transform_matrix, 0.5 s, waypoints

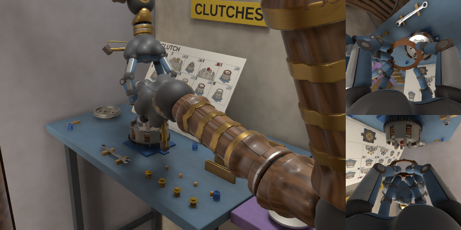R 598 158 994, 68 66 -33, -32 67 67, 24, tips 0 -22 179, 22 0 179, 0 22 178, -22 0 179. L 635 197 990, -27 -28 -92, -5 96 -28, 97, tips 0 58 179, 59 0 179, 0 -59 179, -61 0 179. Base. Camera -146 -354 1307, 80 48 -36, 52 -86 1
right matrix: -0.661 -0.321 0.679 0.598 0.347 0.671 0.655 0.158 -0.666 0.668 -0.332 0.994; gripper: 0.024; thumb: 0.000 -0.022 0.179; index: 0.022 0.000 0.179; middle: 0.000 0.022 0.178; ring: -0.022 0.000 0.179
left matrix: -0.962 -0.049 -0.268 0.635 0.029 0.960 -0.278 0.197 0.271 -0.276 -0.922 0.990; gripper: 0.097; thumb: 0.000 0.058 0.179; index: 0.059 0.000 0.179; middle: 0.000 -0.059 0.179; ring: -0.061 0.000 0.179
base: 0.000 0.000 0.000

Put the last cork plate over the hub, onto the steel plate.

right matrix: -0.698 -0.282 0.658 0.562 0.311 0.708 0.634 0.113 -0.645 0.647 -0.407 1.005; middle: 0.000 0.021 0.178; ring: -0.021 0.001 0.178
left matrix: -0.967 -0.017 -0.253 0.637 0.048 0.967 -0.249 0.199 0.249 -0.253 -0.935 0.986; gripper: 0.083; thumb: 0.000 0.038 0.173; index: 0.028 0.000 0.169; middle: 0.000 -0.028 0.169; ring: -0.029 0.000 0.169
